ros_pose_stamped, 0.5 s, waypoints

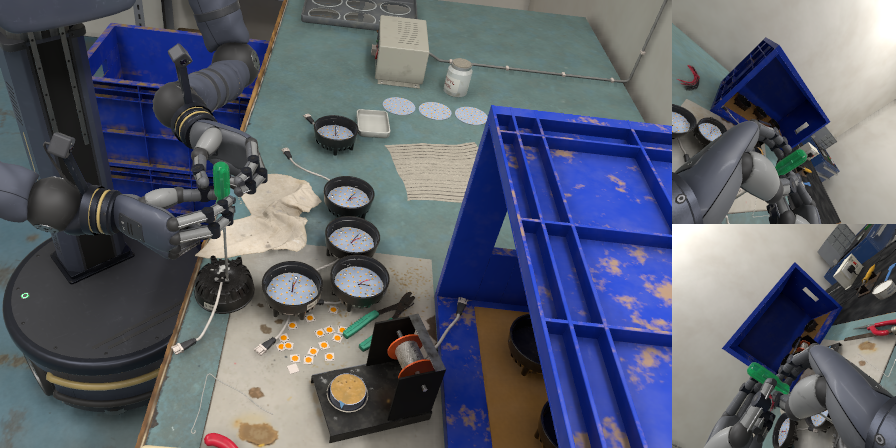R 593 -24 200, 17 99 0, 99 -17 1, 11, tips 16 34 124, 23 60 125, 6 59 125, -10 43 56, -22 42 51. L 588 -18 228, 73 -68 -1, -68 -73 0, 32, tips 15 -23 124, 24 -70 126, 6 -70 125, -10 -40 66, -22 -39 59. Camera 1139 -360 743, -52 53 -67, 65 75 9
right_pose: {position: {x: 0.5929, y: -0.0239, z: 0.2003}, orientation: {x: -0.539, y: -0.457, z: -0.543, w: 0.454}}
right_gripper: {position: 0.0105}
right_thumb: {thumb_x: 0.0157, thumb_y: 0.0341, thumb_z: 0.1237}
right_index: {index_x: 0.0234, index_y: 0.0599, index_z: 0.1250}
right_middle: {middle_x: 0.0061, middle_y: 0.0594, middle_z: 0.1250}
right_ring: {ring_x: -0.0099, ring_y: 0.0431, ring_z: 0.0561}
right_little: {little_x: -0.0220, little_y: 0.0419, little_z: 0.0506}
left_pose: {position: {x: 0.5881, y: -0.0181, z: 0.2282}, orientation: {x: 0.661, y: -0.260, z: 0.656, w: 0.257}}
left_gripper: {position: 0.0324}
left_thumb: {thumb_x: 0.0150, thumb_y: -0.0227, thumb_z: 0.1239}
left_index: {index_x: 0.0237, index_y: -0.0701, index_z: 0.1256}
left_middle: {middle_x: 0.0063, middle_y: -0.0701, middle_z: 0.1254}
left_ring: {ring_x: -0.0097, ring_y: -0.0400, ring_z: 0.0660}
left_little: {little_x: -0.0216, little_y: -0.0393, little_z: 0.0592}

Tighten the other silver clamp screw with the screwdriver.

right_pose: {position: {x: 0.5930, y: -0.0240, z: 0.1974}, orientation: {x: -0.540, y: -0.457, z: -0.541, w: 0.455}}
right_gripper: {position: 0.0000}
right_thumb: {thumb_x: 0.0151, thumb_y: 0.0520, thumb_z: 0.1174}
right_index: {index_x: 0.0220, index_y: 0.0506, index_z: 0.1218}
right_middle: {middle_x: 0.0052, middle_y: 0.0492, middle_z: 0.1206}
right_ring: {ring_x: -0.0100, ring_y: 0.0433, ring_z: 0.0560}
right_little: {little_x: -0.0216, little_y: 0.0420, little_z: 0.0505}
left_pose: {position: {x: 0.5889, y: -0.0193, z: 0.2324}, orientation: {x: 0.661, y: -0.260, z: 0.656, w: 0.257}}
left_gripper: {position: 0.0199}
left_thumb: {thumb_x: 0.0153, thumb_y: -0.0271, thumb_z: 0.1244}
left_index: {index_x: 0.0237, index_y: -0.0664, index_z: 0.1255}
left_middle: {middle_x: 0.0063, middle_y: -0.0667, middle_z: 0.1253}
left_ring: {ring_x: -0.0102, ring_y: -0.0399, ring_z: 0.0667}
left_little: {little_x: -0.0210, little_y: -0.0393, little_z: 0.0600}
